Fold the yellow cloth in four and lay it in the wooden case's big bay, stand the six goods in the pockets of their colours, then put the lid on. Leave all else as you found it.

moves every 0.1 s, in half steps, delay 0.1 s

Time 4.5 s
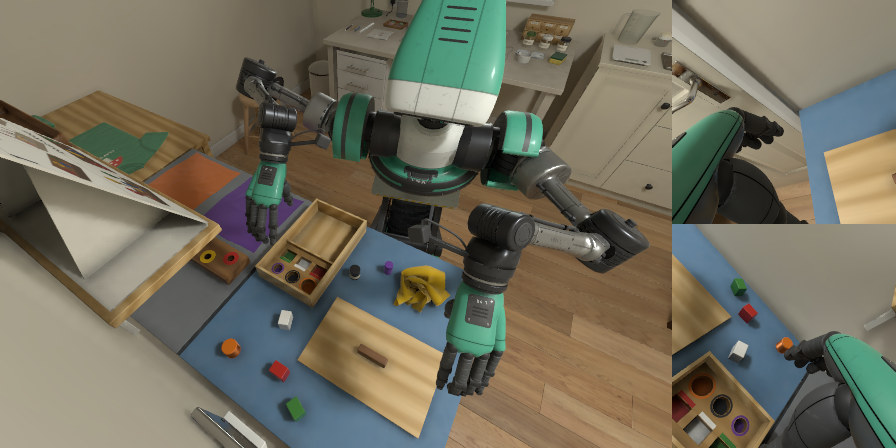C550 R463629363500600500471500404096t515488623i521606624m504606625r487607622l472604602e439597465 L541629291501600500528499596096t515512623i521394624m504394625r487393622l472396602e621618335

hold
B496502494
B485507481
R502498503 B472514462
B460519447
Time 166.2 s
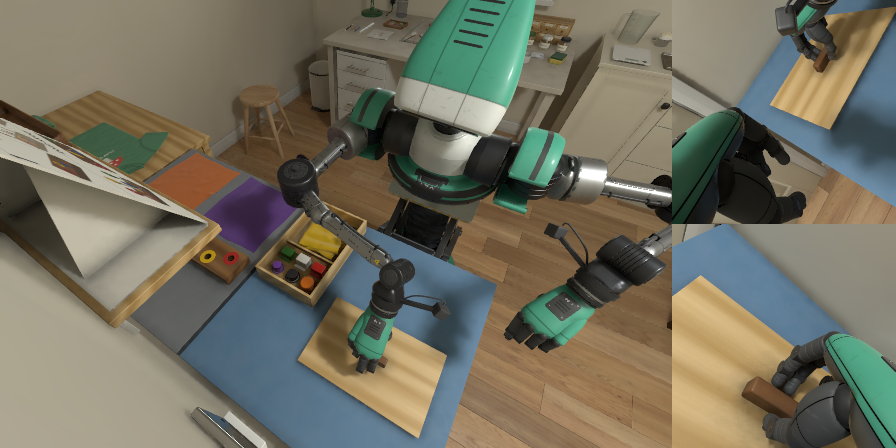C550 R513679302501600500448500415024t515527625i524566626m506566625r490540566l478539560e471627389 L585651306500600500588500547018t515476624i515430626m507457574r490460566l478461559e679616357

Rt500505500i500494500m500495500
Rt500505500i500494500m500495500
Rt500501500i500494500m500495500
Rt500508498i499496499m500497499r500500499l500500499
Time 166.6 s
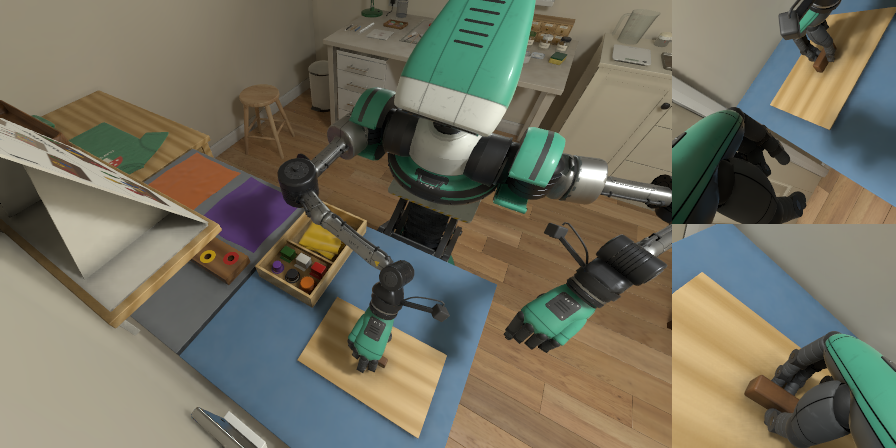C550 R513679302501600500448500415015t515531625i524561626m506561626r490540566l478539560e471626389 L585651306500600500588500547018t515476624i515430626m507457574r490460566l478461559e679616357

R501500502t502521492i498491496m500492496r500500497l501500498
Rt503533486i497486494m499487493l501500497
Rt504534484i497484493m499486492r500500497
Ri497482493m499484492r500500497l501500497
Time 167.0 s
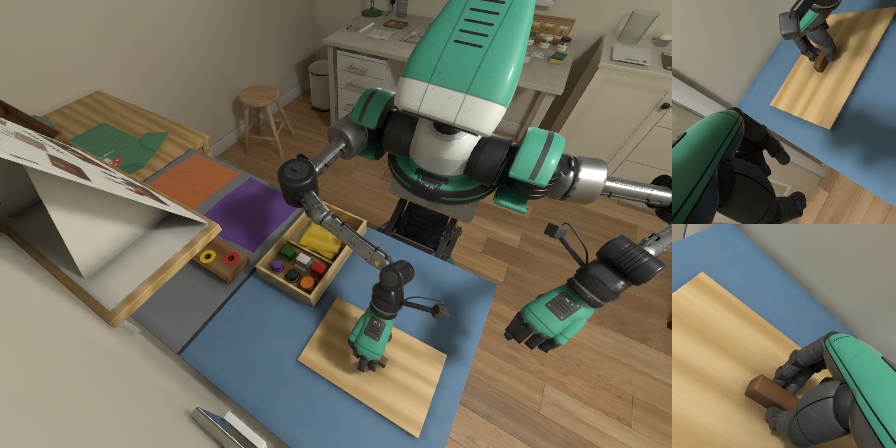C550 R514679303501600500448500415012t515533624i523560626m506560625r490540563l479539557e471626389 L585651306500600500588500547018t515476624i515430626m507457574r490460566l478461559e679616357

Rt504533485r500500497
Rr500500497l501500498
Rr500500497l500500498
hold
R500496500r500501497l500501498
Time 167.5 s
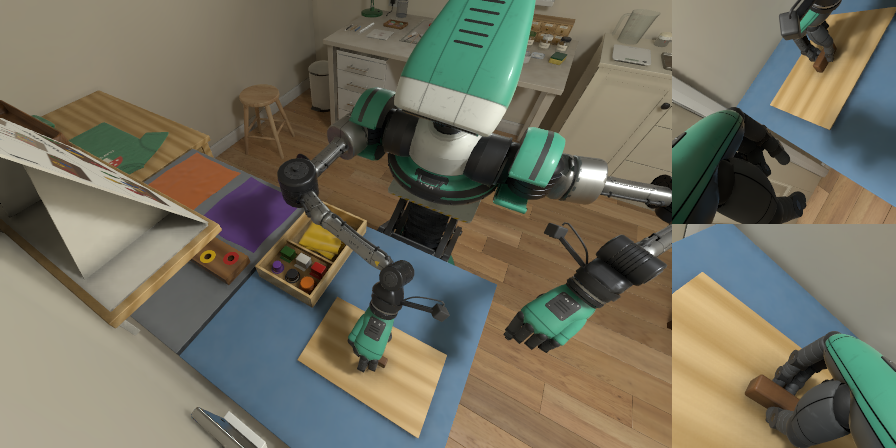C550 R514679303501600500448500415012t515533624i524560626m506560625r490540559l479539554e471626389 L585651306500600500588500547018t515476624i515430626m507457574r490460566l478461559e679616357

hold
hold
R500480500r500501499l500501499
R500458500
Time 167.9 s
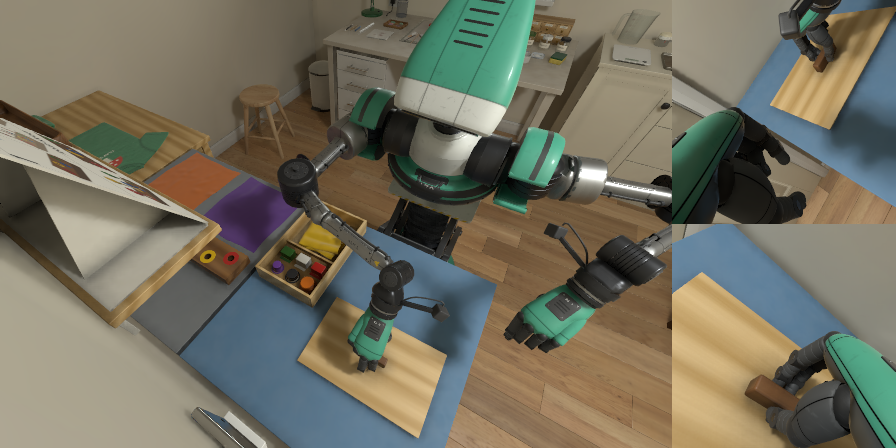C550 R514678303501600500448500415012t515533624i524560626m506560625r490541557l479540552e471626389 L585652306500600500588500547018t515476624i515430626m507457574r490460566l478461559e679616357

R500428500
R499410506500498500500r499501499l500501499
R488408525500486500500e473458525
R476422550502472499500
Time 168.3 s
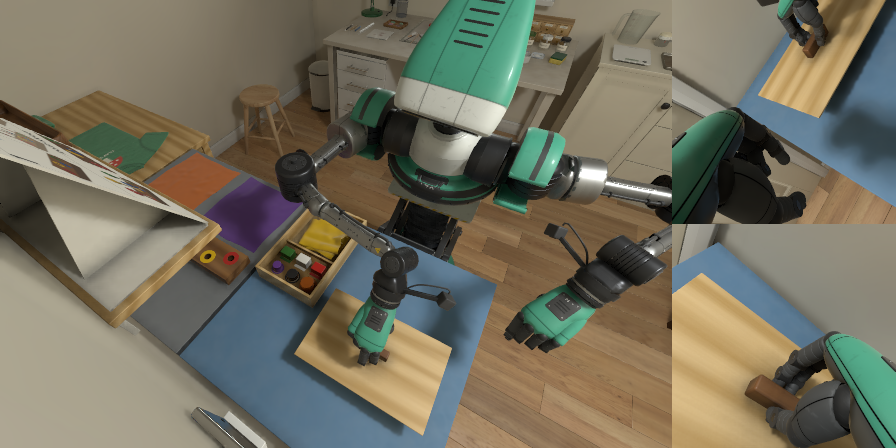C550 R513662304500600500451500413012t515533624i524560626m506560625r490542556l478542551e469620391 L585652306500600500588500547018t515476624i515430626m507457574r490460566l478461559e679616357

R462452576502456499500
R456480592502446499500
R451498600502442499500
R452498602502440499500
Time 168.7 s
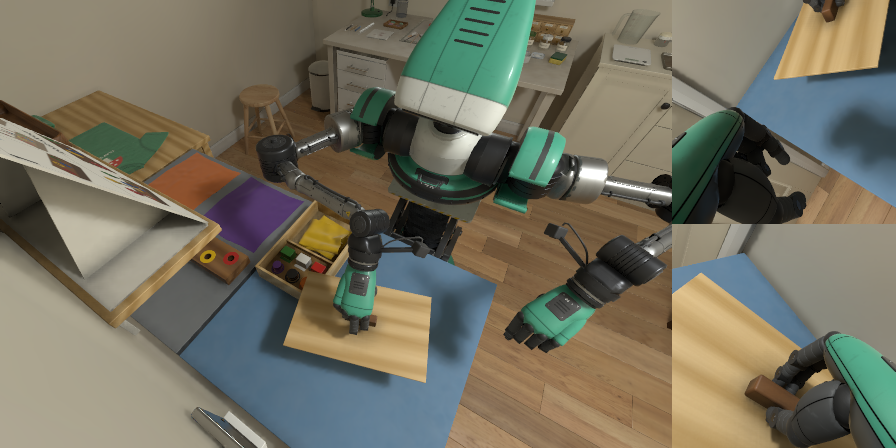C550 R504656321500600500483500402012t515533624i524560626m506560625r490542556l478542551e454620410 L585652306500600500588500547018t515476624i515430626m507457574r490460566l478461559e679616357

R452500602502440499500e446512632
R454498600501440497500e461508632
R454498600501440497500e474508628
R452498602501440497500e487508621
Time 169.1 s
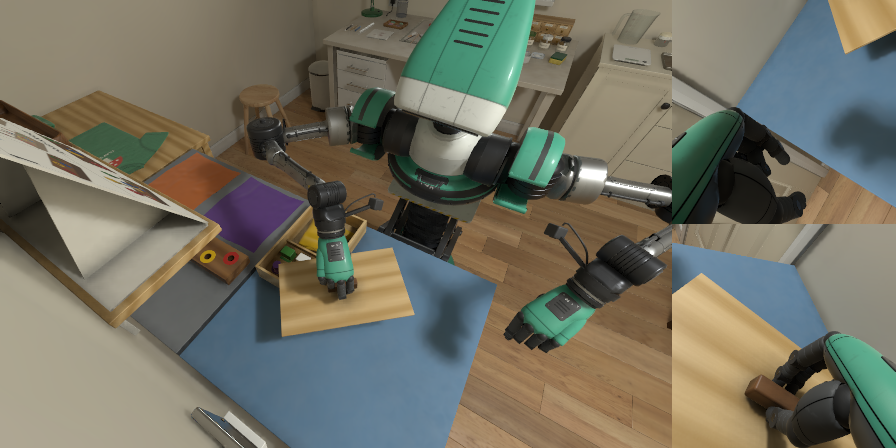C550 R495656341500600499524500403012t515533624i524560626m506560625r490542556l478542551e446622436 L585651306500600500588500547018t515476624i515430626m507457574r490460566l478461559e679616357

R452500602502440499500e497506615
R452500602502440499500e505502605
R452498602502440499500e512496593
R453502599501440497500
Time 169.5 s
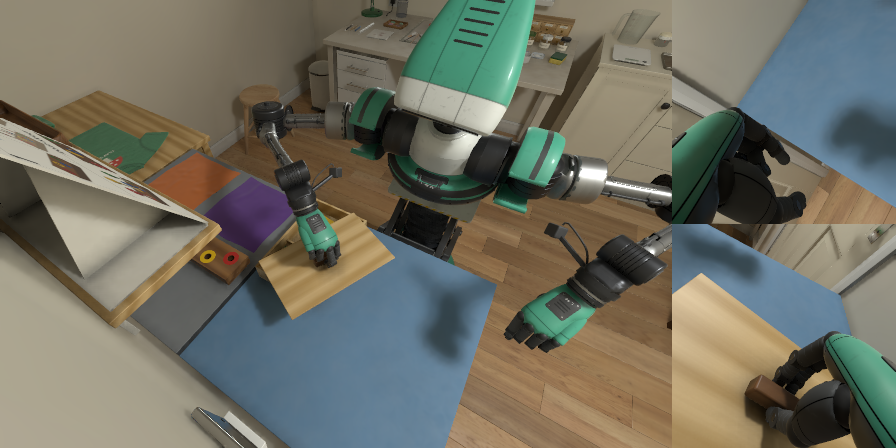C550 R485656362499600500561500421012t515533624i524560626m506560625r490542556l478542551e446622458 L585652306500600500588500547018t515476624i515430626m507457574r490460566l478461559e679617357

R456506592501444497500
R462516580502452499500
R477526552502470499500
R490530521
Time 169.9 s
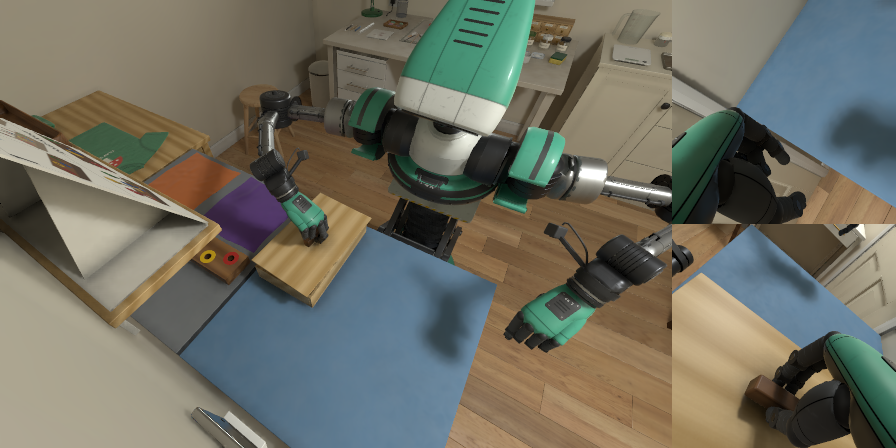C550 R478659377500600499583499445012t515533624i524560626m506560625r490542556l478542551e449622470 L585651306500600500588500547018t515476624i515430626m507457574r490460566l478461559e679616357

R499522506
R498508501503500501500
hold
hold
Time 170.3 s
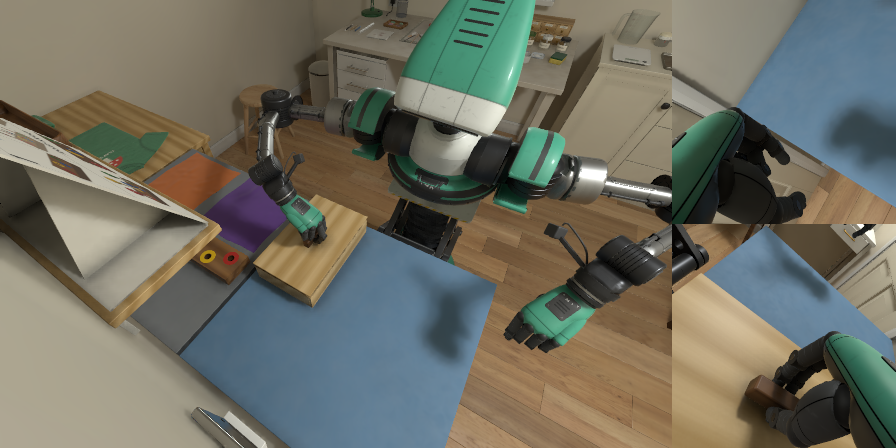C550 R478662378500600500584500445012t515533624i524560626m506560625r490542556l478542551e449622470 L585651306500600500588500547018t515476624i515430626m507457574r490460566l478461559e679616357

hold
R501500502
R502504506
R501506509
R500508507
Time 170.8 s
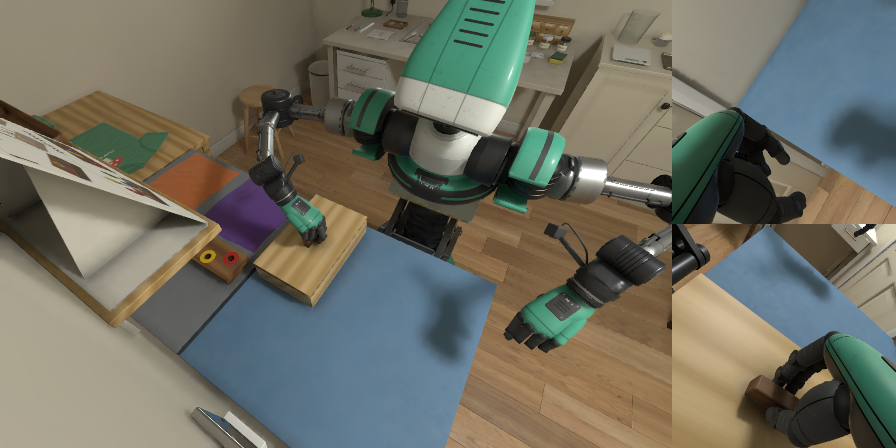C550 R478663379500600500584500445012t515533624i524560626m506560625r490542556l478542551e449622471 L585651306500600500588500547018t515476624i515430626m507457574r490460566l478461559e679616357

R501508502
R502510499
R502510499
R501510502
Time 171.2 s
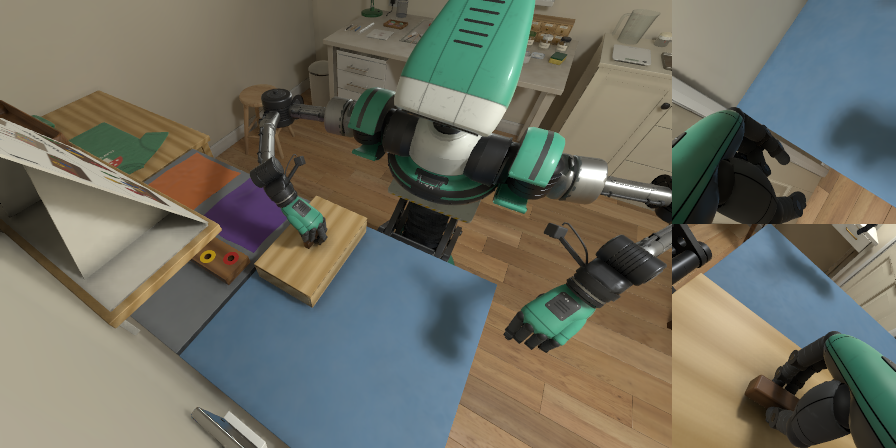C550 R478666379500600500584500445012t515533624i524560626m506560625r490542556l478542551e450622471 L585651306500600500588500547018t515476624i515430626m507457574r490460566l478461559e679616357

R501510502
R501510502
R500510500
R500510500
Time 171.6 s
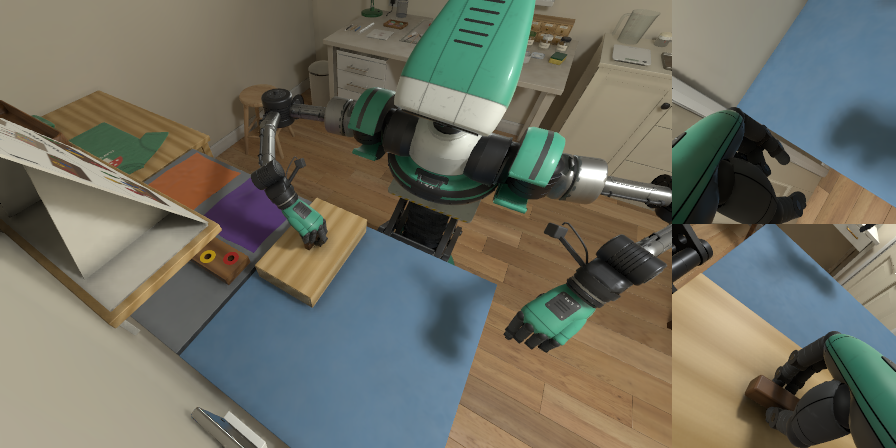C550 R478667379500600500584500445012t515533624i524560626m506560625r490542556l478542551e450623472 L585651306500600500588500547018t515476624i515430626m507457574r490460566l478461559e679616357

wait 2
R498508501t503521492i498489496m499490496
R498504501t500504499i500498499m500498499
Rt500499500i500501500m500501500
R498500501t500499500i500501500m500501500
R500486500t500499500i500502500m500502500
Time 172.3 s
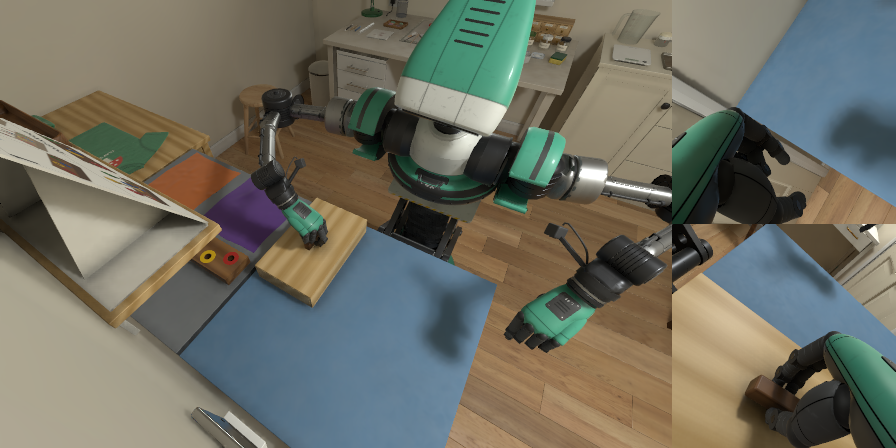C550 R478667379500600500584500445015t515532625i524562626m506562625r490542556l478542551e450623471 L585652306500600500588500547018t515476624i515430626m507457574r490460566l478461559e679616357

R500468500t500498500i500502500m500502500
R498450501t500493500i500507500m500507500r500499502l500499502
R493438507t500490500i500509500m500509500r500499504l500499503
R481434518t500493500m500507500l501498506
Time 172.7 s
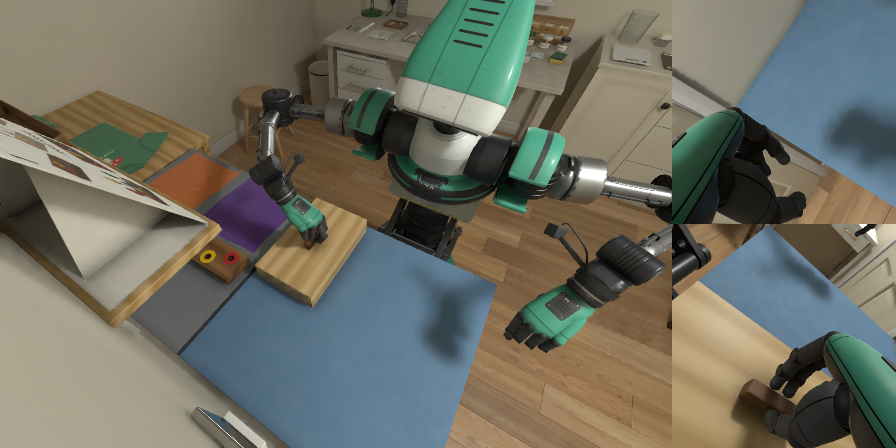C550 R478660379500600500584500445025t515527625i524567626m506567625r490541557l478541552e450622471 L585651306500600500588500547018t515476624i515430626m507457574r490460566l478461559e679616357

R466434532r500499506l500499504
R451436545l500500503
R442440553r500499505l500500502
R440448554r500500502
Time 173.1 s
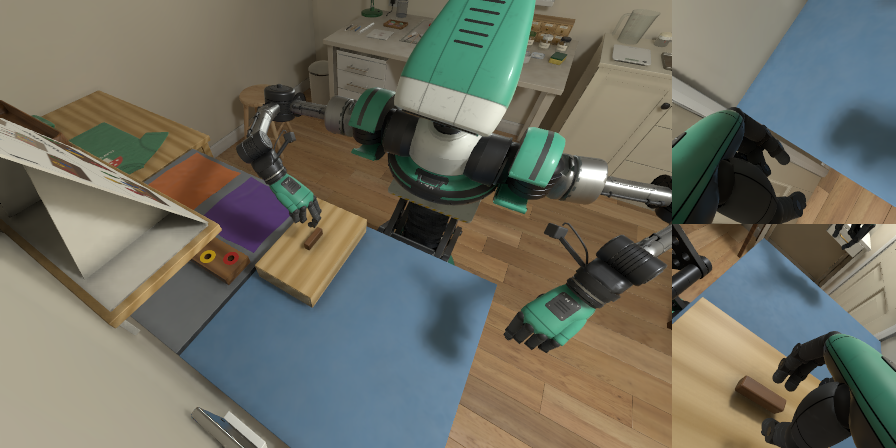C550 R470647386500600500584500445035t515522625i524572626m506572625r490540564l478540557e452619477 L585651306500600500588500547018t515476624i515430626m507457574r490460566l478461559e679616357

R445454551r500500502
R459464539l501500501
R472476526
R486488512
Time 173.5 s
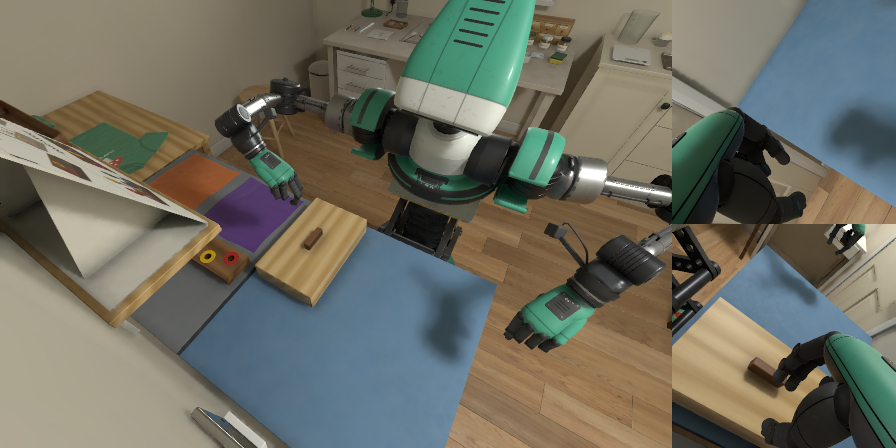C550 R460638395500600500584500446035t515522625i524572626m506572625r490540566l478540558e454618481 L585651306500600500588500547018t515476624i515430626m507457574r490460566l478461559e679616357

Rl500499501
R500500500
hold
hold
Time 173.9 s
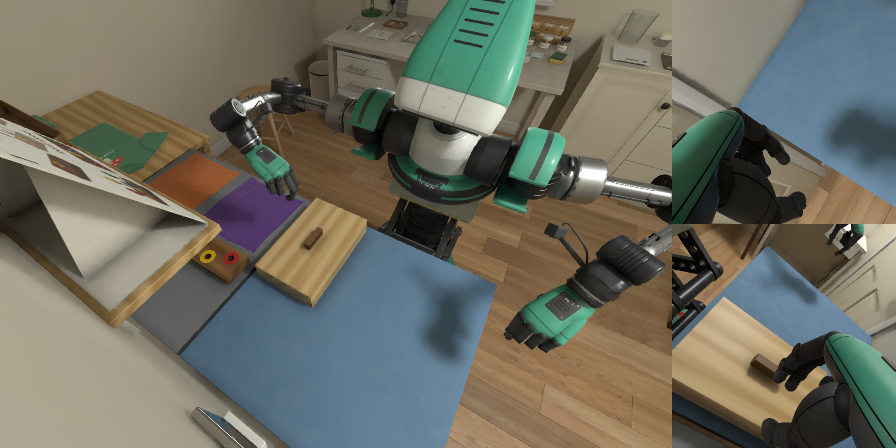C550 R459638396500600500584500445035t515522625i524572626m506572625r490540566l478539560e454618481 L585651306500600500588500547018t515476624i515430626m507457574r490460566l478461559e679616357

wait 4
R501502502
hold
R500500500
hold
hold
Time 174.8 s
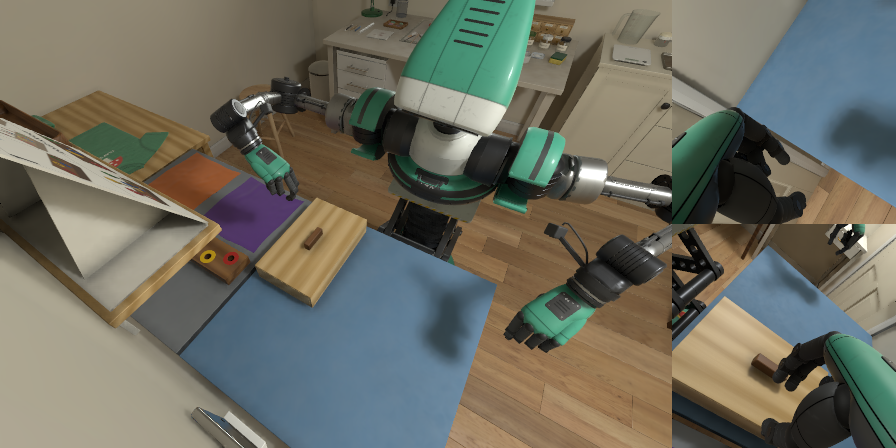C550 R459638396500600500584500446035t515522625i524572626m506572625r490540566l478539560e454618481 L585651306500600500588500547018t515476624i515430626m507457574r490460566l478461559e679616357

hold
hold
hold
hold
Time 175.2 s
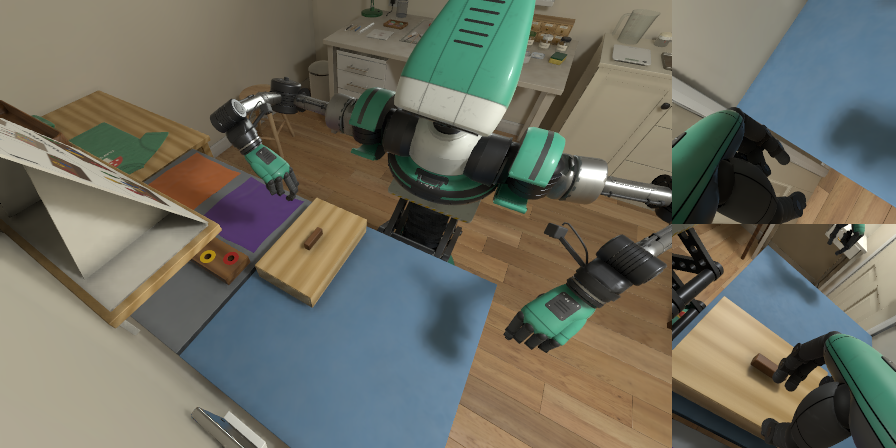C550 R459638396500600500584500446035t515522625i524572626m506572625r490540566l478539560e454618481 L585651306500600500588500547018t515476624i515430626m507457574r490460566l478461559e679616357

hold
hold
hold
hold
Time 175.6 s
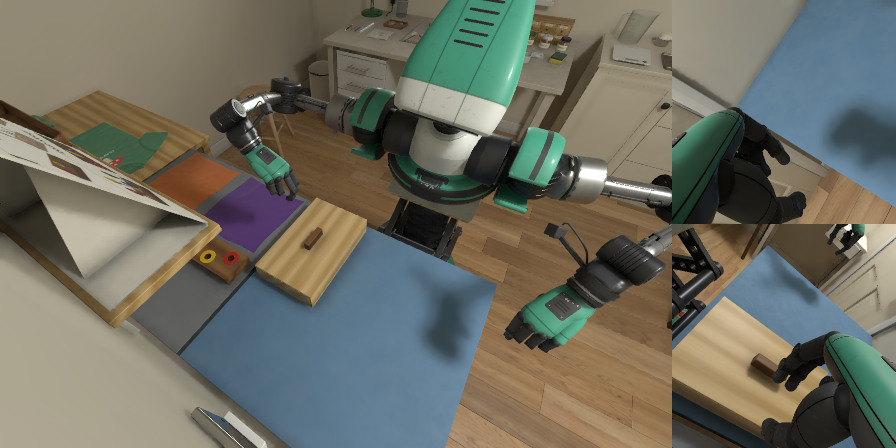C550 R459638396500600500584500446035t515522625i524572626m506572625r490540566l478539560e454618481 L585651306500600500588500547018t515476624i515430626m507457574r490460566l478461559e679616357

done
